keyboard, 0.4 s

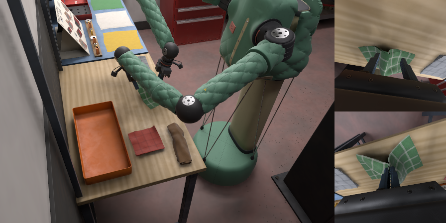R 9 1081 1283, -26 96 -8, 29 0 -96, 4. L -122 1068 1241, 27 96 8, -31 0 95, 58. Base. Camera 2011, 4 72 70, 100 -5 0

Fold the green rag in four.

R> r12 k1 j3 x4 L> a1 r3 s1
